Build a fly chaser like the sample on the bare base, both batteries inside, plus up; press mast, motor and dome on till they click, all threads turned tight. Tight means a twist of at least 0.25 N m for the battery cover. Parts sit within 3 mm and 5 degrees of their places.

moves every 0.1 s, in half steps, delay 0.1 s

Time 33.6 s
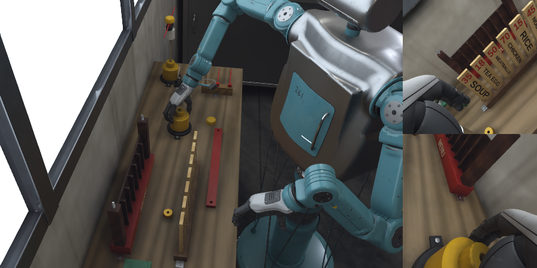C543 R487751546500600500417500445068t515504624i522587625m504587625e538654603 L546710395500600500598500482096t515512623i521394624m504394625e623708390

R498504497498596501500
R498504497498604501500e482556473
R497504499498610501500
R497504499500612500500
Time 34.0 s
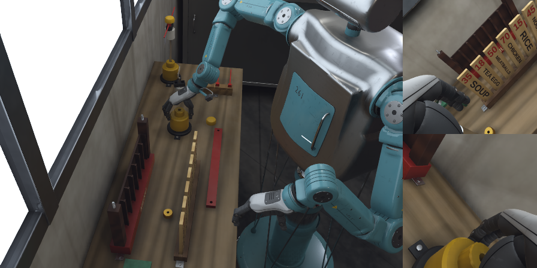C543 R487751546500600500401499511068t514504624i522587625m504587625e535664598 L546710395500600500598500482096t515512623i521394624m504394625e623708390

R497504499500612500500
R499504498500612500500e465562437
R500504500500612500500
R499504498502610499500e469544434
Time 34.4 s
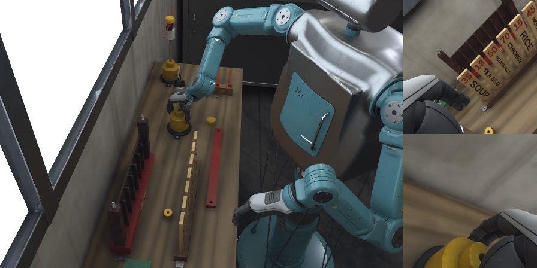C543 R487752547500600500440500580068t514504624i522587625m504587625e528676586 L546710395500600500598500482096t515512623i521394624m504394625e623708390

R499504498502578499500
R499504498500536500500
hold
Rt505528498i499484499
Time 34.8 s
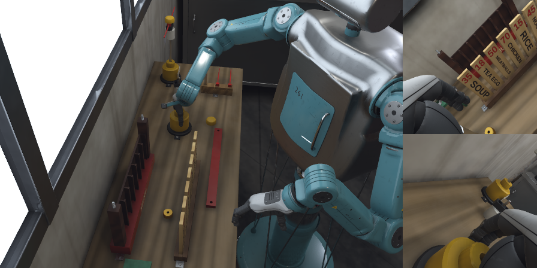C543 R487752547500600500480500598068t514504624i522587625m504588625e526680580 L546710395500600500598500482096t515512623i521394624m504394625e623708390

Rt505526499i499485500m500492500
Rt502512500i500493500m500496500
R499504498t499500500i501500500m501500500
Rt499499500i500501500m500501500
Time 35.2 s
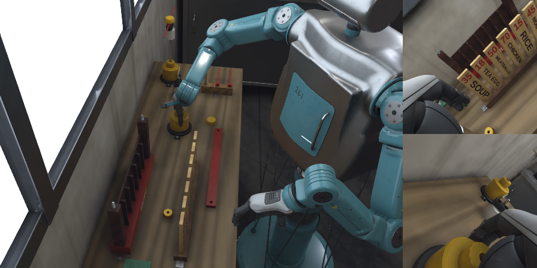C543 R487752547500600500481500598069t515504624i521588625m503588625e526680580 L546710395500600500598500482096t515512623i521394624m504394625e623708390

Rt499498500i500501500m500501500
Rt500498500i500502500m500502500
Rt500496500i500503500m500504500
Rt500493500i500509500m500510500
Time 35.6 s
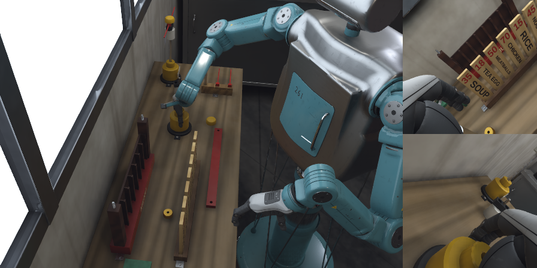C543 R487752547500600500481500598075t514501624i522591625m504591625e526680580 L546710395500600500598500482096t515512623i521394624m504394625e623708390

Rm500508500
Rt501497500
R500500500500498500500
R500500500500468500500
